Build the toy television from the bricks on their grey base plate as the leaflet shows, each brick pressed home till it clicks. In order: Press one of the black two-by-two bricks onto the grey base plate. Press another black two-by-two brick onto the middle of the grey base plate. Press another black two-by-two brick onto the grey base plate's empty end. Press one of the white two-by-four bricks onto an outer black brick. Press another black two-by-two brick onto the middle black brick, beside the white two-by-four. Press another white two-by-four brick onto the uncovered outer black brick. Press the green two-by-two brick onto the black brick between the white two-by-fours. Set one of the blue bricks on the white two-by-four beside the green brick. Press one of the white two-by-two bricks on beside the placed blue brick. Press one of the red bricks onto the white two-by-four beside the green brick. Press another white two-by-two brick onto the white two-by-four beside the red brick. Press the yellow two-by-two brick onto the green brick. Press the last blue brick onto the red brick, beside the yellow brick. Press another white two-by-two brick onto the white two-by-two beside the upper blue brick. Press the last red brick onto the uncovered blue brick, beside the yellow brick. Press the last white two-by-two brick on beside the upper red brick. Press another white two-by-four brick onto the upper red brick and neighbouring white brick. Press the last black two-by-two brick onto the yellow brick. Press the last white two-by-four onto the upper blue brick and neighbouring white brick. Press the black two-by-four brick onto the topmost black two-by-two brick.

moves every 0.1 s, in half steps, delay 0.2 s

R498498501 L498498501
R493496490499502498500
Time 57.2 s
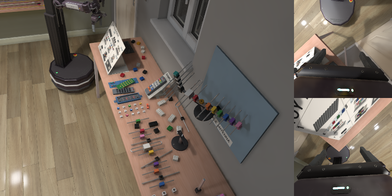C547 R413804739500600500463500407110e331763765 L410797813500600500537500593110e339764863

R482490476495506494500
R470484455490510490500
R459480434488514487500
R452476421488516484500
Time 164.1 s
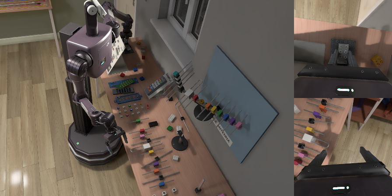C547 R485837455534588466429500429110e412815536 L474852766489596526592500539030e440739708

hold
hold
L496498498
hold
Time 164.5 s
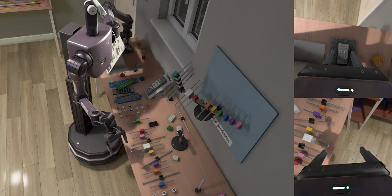C547 R485837455534588466429500429110e412815536 L474853766489596525592500539050e440739708

hold
hold
L498478499e488494496
L500456496
L507442472499498497500
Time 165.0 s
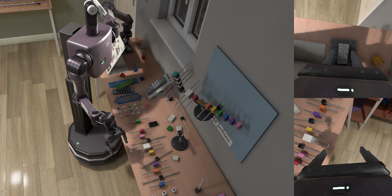C547 R485837455534588466429500429110e412815536 L474853766489596525592500539050e440739708

L518440446497496496500
L529458420496494496500
L535480404492494494500e471498490
Re498500499 L539488396493492492500
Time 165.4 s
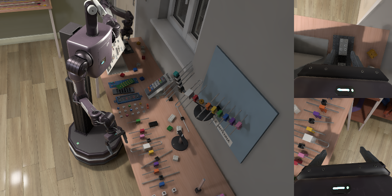C547 R484837455534587466429500429110e412815536 L476842760490597524592499540050e434733706

L539490396493492492500
L539490396492494494500
L541488397492494494500
L539488396490492493500
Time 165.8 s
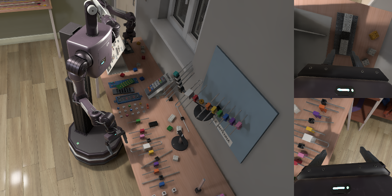C547 R484837455534588466429500429110e412815536 L484838738494598519589497545050e428733703

L536488397490492493500e513488505
L536490397492494494500e521488508
L539490396492494494500
L539488396490492493500
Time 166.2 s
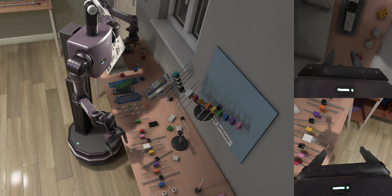C547 R485837455534588466429500429110e412815536 L493835715498599513586495550050e429732704

L537488395490492493500
L539488396492494494500e542520514
L539488396492494494500e555524514
L536488397492494494500e563522514
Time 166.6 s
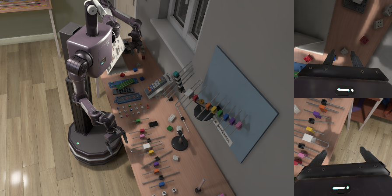C547 R485837455534588466429500429110e412814536 L502833692503600507583494555050e436734706

L536488397492494494500
L538488398490492493500
L539488396489492495500
L537486395489494495500
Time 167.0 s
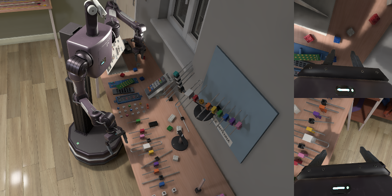C547 R485837455534588466429500429110e412814536 L511831669508600501580493559050e450738709

L537486395492494494500
L536486397492494494500
L539486396489494495500
L538488398489492495500
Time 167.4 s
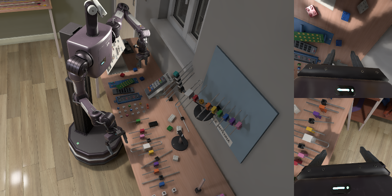C547 R485837455534588466429500429110e412814536 L520828646512599495577494564050e473740708

L536488397490492493500
L536486397490494493500
L536486397491494496500e592494432
Re501500498 L538486398491494496500e583490428
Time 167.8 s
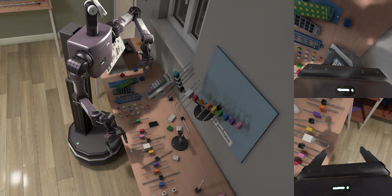C547 R485837455534588466429500429110e412814536 L529826623517598488573495569050e496741699

L538486398489494495500e574494430
L536486397489494495500e563500424
L536486397489496495500e557500423
L538488398490496493500e549500420
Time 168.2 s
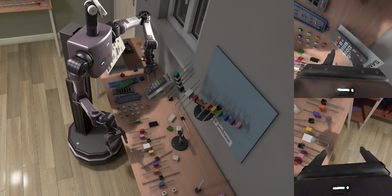C547 R485837454534588466429500429110e412815537 L538823600521596482569498572050e515740683

L538488398490494493500e544498417
L538490398489494495500
L538498398489494495500
L537510400491496496500
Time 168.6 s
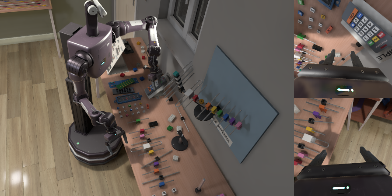C547 R485837454534588466429500429110e412815537 L547821577526594476566500575050e526740665

L536520402495498497500
L538530407497500496500
L536540411500500496500
L534548414500500496500e498524402
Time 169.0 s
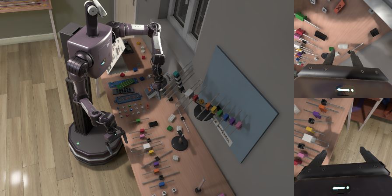C547 R485837454534588466429500429110e412815537 L556823554529591472564503577050e532743646

L533552416e490524401
L535552417500502496500
L533554420
L532554429500500496500
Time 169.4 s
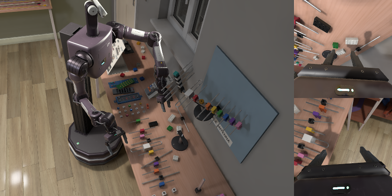C547 R485837454534588466429500429110e412814537 L564833533531591472564502577050e531748624

L527558442
L515550465
L505540489
L502524505
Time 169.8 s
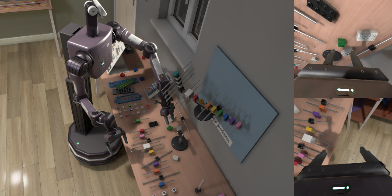C547 R485837454534588466429500429110e412815537 L571845516533590472564500577050e523756601

hold
L500498504
hold
L496500503
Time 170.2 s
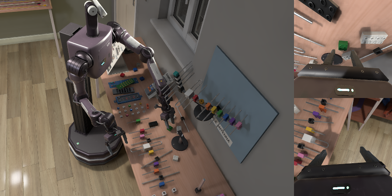C547 R484837454534588466429500429110e412815537 L572851515533590472564500577050e519760597

L496512504
L496526504
L494530504500498500500
L496528504
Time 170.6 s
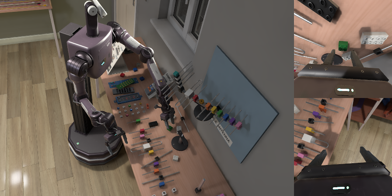C547 R484837454534588466429500429110e412815537 L572853515533590472564500577050e519761597

L498514504
hold
hold
L500498504500500500470
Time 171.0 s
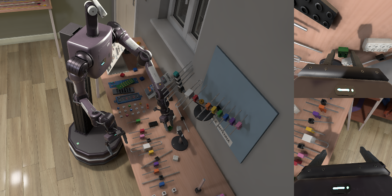C547 R484837454534588466429500429110e412815537 L572859515533590473563500577050e516764594

hold
hold
hold
hold
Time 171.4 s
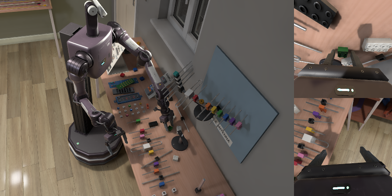C547 R484837454534588466429500429110e412815537 L572859515534590473563500577050e516764594

hold
hold
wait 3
L496496507
L496496509
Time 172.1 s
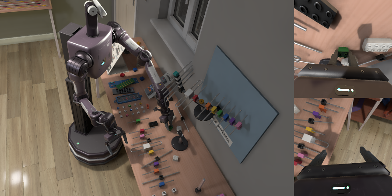C547 R484837454534588466429500429110e412815537 L572859515533590473563500577030e516764594

hold
hold
L498494504
L498478504
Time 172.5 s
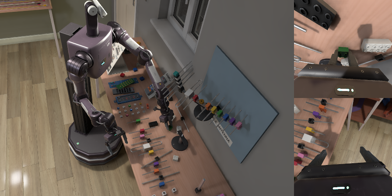C547 R485837454534588466429500429110e412815537 L572858515534590473563500577030e517764595

L497456505e517472511
L489436512e530458529
L478426521502504501500e535456542
L462440535507516499500e534460553
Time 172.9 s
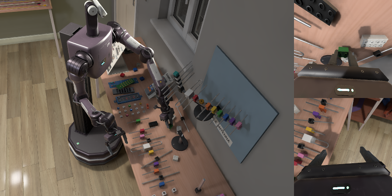C547 R485837454534588466429500429110e412814537 L571852516534590473563500577030e519761598

L446462549512528499500e530466556
L434482561515532501500e524472555
L427494569517532502500e519476552
L426498572517534502500
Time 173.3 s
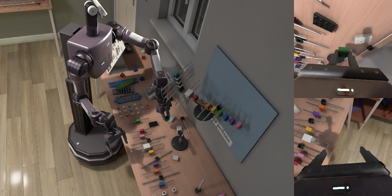C547 R484837454534588466429500429110e412815537 L562841524530591473574495567030e527752610

L426498575517534502500
L434498579516532504500
L440498579513532505500e509478554
L448498577508534506500
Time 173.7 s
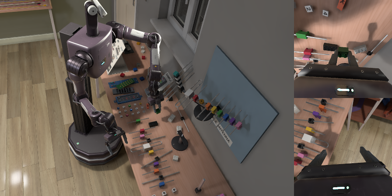C547 R484837454534588466429500429110e412814537 L546840540523595478588489545030e531747622

L455498576502536510500
L462498579499536511500
L466498581500536509500
L468496582498536508500
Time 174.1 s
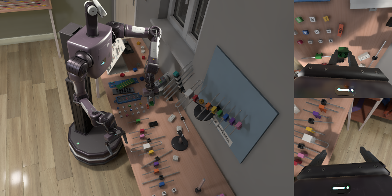C547 R485837454534588466429500429110e412815537 L535839557513597478598492520030e532743638

L470496581498536508500
L471498584498536508500e474486579
L471498584498536508500
L471496584499536506500
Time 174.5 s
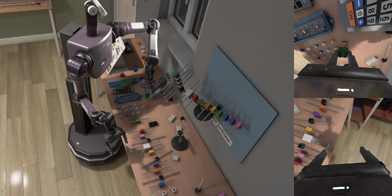C547 R485837454534588466429500429110e412815537 L528839575500597475600498492030e529741658

L471496584499536506500
L471496584501536507500
L471498584501536507500
L474496583499536506500
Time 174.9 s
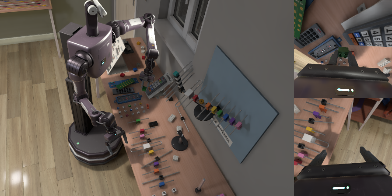C547 R485837454534588466429500429110e412814537 L522838594488596475594503465030e521739675

L471496584498536508500
L471496584499536506500
L473496585499536506500
L473496585499536506500
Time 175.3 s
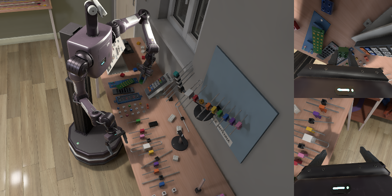C547 R485837454534588466429500429110e412815537 L516838613476595479580507441030e510739688

L473496585500536504500
L473496585498536504500
L472496587497536505500
L472496587499536506500
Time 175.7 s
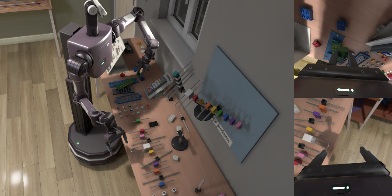C547 R485837455534588466429500429110e412815537 L511837632468594486560509421030e499740697

L475496581500536504500
L481498560501528503500
L487498538501518503500
L490498529499514502500
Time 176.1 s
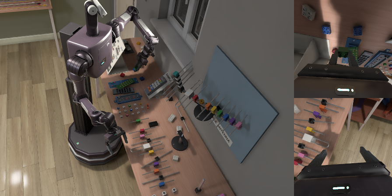C547 R485837455534588466429500429110e412815537 L505836651461592494537509408030e488742703

Re501500498 L488498528500512500500e489488504
L488498528500512500500e493484505
Re499500497 L486498538499516502500e491478504
L484496555499522502500e482476504
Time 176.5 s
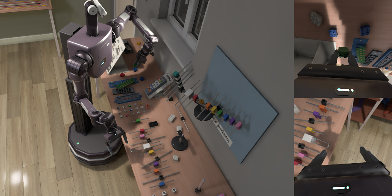C547 R485837455534588466429500429110e412815537 L503836657460591498528510404030e484742705

Re497500496 L478496570499530502500e479472507
L476496580499534502500e475466505
L474496583500534504500e478464504
L476496584498536504500e482454500
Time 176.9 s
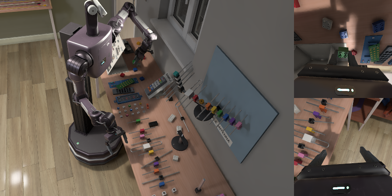C547 R485837455534588466429500429110e412814536 L499836671458591505508509401030e480736706

L475496586498536504500e484446496
L475496586498536504500e491442491
L476496584499536502500e493444487
L475494586499536502500
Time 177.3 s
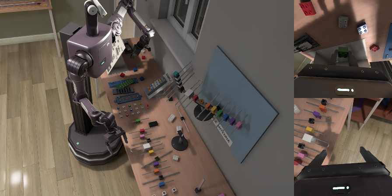C547 R485837455534588466429500429110e412815536 L494835690458590515481507402030e476726706

L475494586496536503500
L477496585497536501500
L477496585497538501500
L477496585497538501500
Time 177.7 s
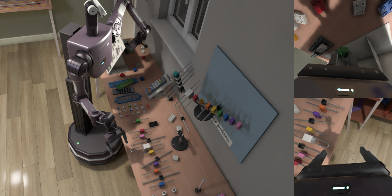C547 R485837455534588466429500429110e412815536 L489835710462589524454505411030e473715704

L476496584499536502500
L477496585499536502500
L477496585497536501500
L477494585497536501500e487484495
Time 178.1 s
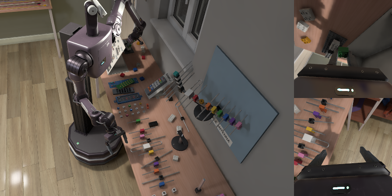C547 R485837455534588466429500429110e412815536 L485834729469589533431502428030e470708701

L477496582497538501500
L479502577498536499500
L482510567498532499500
L490522542498520499500
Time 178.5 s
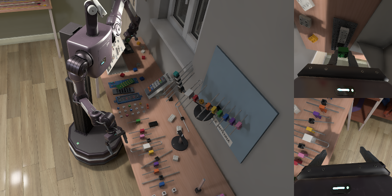C547 R485837455534588466429500429110e412814536 L480834748478590539413500450030e468704700

L494528517
L496520503
hold
hold
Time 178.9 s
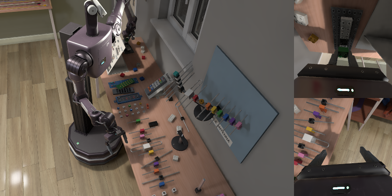C547 R485837455534588466429500429110e412815536 L478839756483590540408500461030e470708701

hold
hold
hold
L500500496
hold
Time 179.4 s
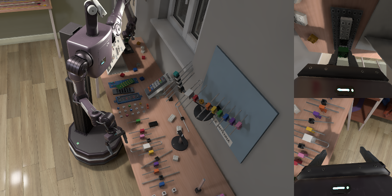C547 R485837455534588466429500429110e412815536 L478839756483590540408500461030e471708702

hold
L496498498
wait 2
L500512496
L501524494
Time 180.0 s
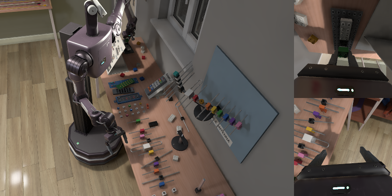C547 R485837455534588466429500429110e412815536 L478839755483590540408500461030e471708702

L500526496
L499522497
L499516497
L498510499
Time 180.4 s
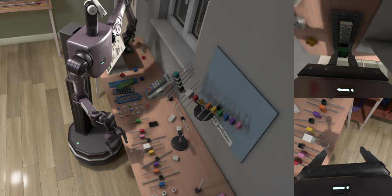C547 R485837455534588466429500429110e412815536 L479844755483590540408500461030e473712703

hold
hold
hold
L498498499
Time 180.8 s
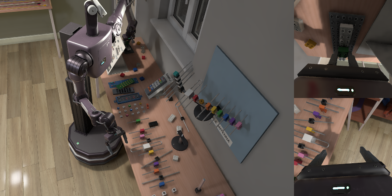C547 R485837455534588466429500429110e412815536 L479846755483590540408500461030e474714703

L496498498
hold
L496500498
L498502499
L498508499
L497516501
L496522503
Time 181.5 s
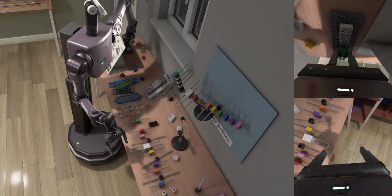C547 R485837454534588466429500429110e412814536 L479846754483590540408500461030e474714703

L496528503
L496530503
L496528503
L497520501e496510504
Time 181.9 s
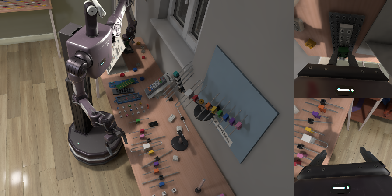C547 R484837453534588466429501429110e412814536 L479846754483589541408501461030e474715703

L498510499
L498508499
hold
hold
